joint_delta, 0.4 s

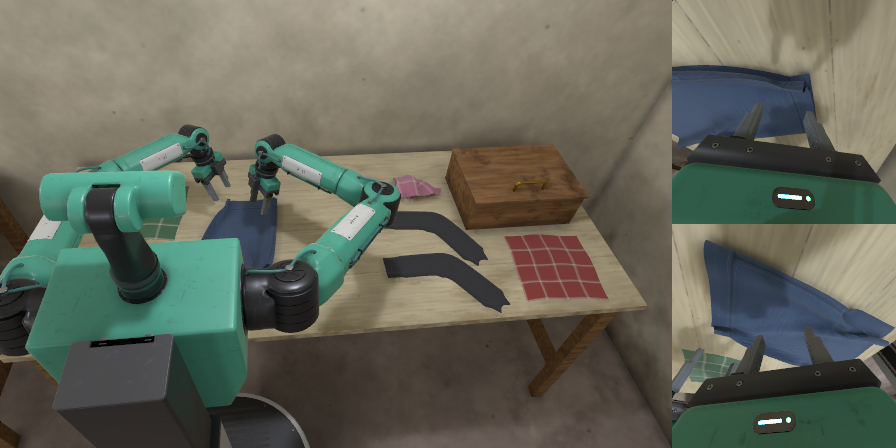R joints 75 39 -80 91 -87 84 -70, 614 -166 131, -12 25 -96, -87 -49 -2, 58. L joints 80 5 -87 51 -84 80 -76, 714 -39 106, -13 -25 -96, 87 -50 2, 61. Torso joints 632. Base. Camera -430 -254 1169, 67 -10 -74, -12 -99 3

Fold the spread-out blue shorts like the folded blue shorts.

R484462513354514476525500 L483485511456509465603500 B500500500
